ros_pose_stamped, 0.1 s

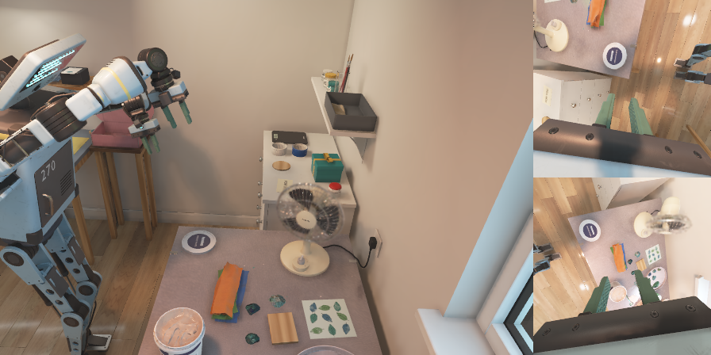R 563 -43 627, 36 -1 -93, 93 -2 36, 44. L 384 202 385, 33 -16 -93, -94 2 -34, 26. Base. Camera 833 -1192 1129, 2 86 -52, 100 2 6
right_pose: {position: {x: 0.5634, y: -0.0435, z: 0.6268}, orientation: {x: 0.702, y: 0.688, z: 0.128, w: 0.131}}
right_gripper: {position: 0.0436}
left_pose: {position: {x: 0.3841, y: 0.2018, z: 0.3851}, orientation: {x: -0.680, y: 0.709, z: -0.174, w: 0.067}}
left_gripper: {position: 0.0259}
base: {forward: 0.0000, left: 0.0000, turn_left: 0.000}

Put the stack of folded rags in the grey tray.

right_pose: {position: {x: 0.5632, y: -0.0422, z: 0.6271}, orientation: {x: 0.702, y: 0.688, z: 0.128, w: 0.132}}
left_pose: {position: {x: 0.3840, y: 0.2029, z: 0.3851}, orientation: {x: -0.680, y: 0.709, z: -0.175, w: 0.066}}
base: {forward: -0.0159, left: -0.0287, turn_left: -0.002}
